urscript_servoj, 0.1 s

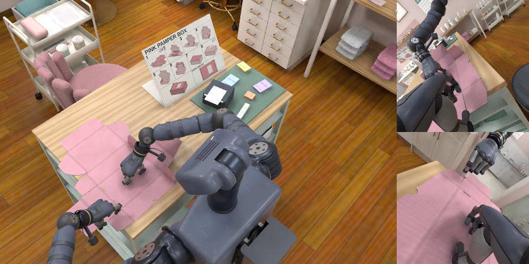R joints 59 28 -82 81 91 -51 -49, 508 -23 838, 1 0 -100, -1 100 0, 25, tips 16 19 106, 16 74 107, 6 43 74, -10 40 67, -21 39 60. L joints 41 58 -64 103 105 -52 -66, 422 166 873, 0 -17 -99, -1 99 -17, 26, tips 16 -18 107, 17 -75 107, 6 -44 74, -10 -40 66, -21 -39 60. Torso joints 752. Base. Camera -181 371 2233, 39 -44 -81, -72 -69 3
servoj([1.0319, 0.4819, -1.4339, 1.4064, 1.5952, -0.8919, -0.8541]) # right
rq_move(188) # right
set_thumb([0.016, 0.019, 0.106]) # right
set_index([0.016, 0.074, 0.107]) # right
set_middle([0.006, 0.043, 0.074]) # right
set_ring([-0.010, 0.040, 0.067]) # right
set_little([-0.021, 0.039, 0.060]) # right
servoj([0.7117, 1.0056, -1.1174, 1.8041, 1.8280, -0.9061, -1.1477]) # left
rq_move(186) # left
set_thumb([0.016, -0.018, 0.107]) # left
set_index([0.017, -0.075, 0.107]) # left
set_middle([0.006, -0.044, 0.074]) # left
set_ring([-0.010, -0.040, 0.066]) # left
set_little([-0.021, -0.039, 0.060]) # left
set_torso([0.752])
set_base([0.000, 0.000, 0.0000])

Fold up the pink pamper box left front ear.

servoj([1.0155, 0.4691, -1.4360, 1.3747, 1.6008, -0.8866, -0.8810]) # right
rq_move(183) # right
set_thumb([0.016, 0.018, 0.107]) # right
set_index([0.016, 0.076, 0.109]) # right
set_little([-0.021, 0.039, 0.059]) # right
servoj([0.6942, 0.9845, -1.1202, 1.7666, 1.8282, -0.9003, -1.1790]) # left
rq_move(185) # left
set_middle([0.007, -0.044, 0.074]) # left
set_little([-0.021, -0.039, 0.059]) # left
set_base([0.000, 0.000, 0.0003])
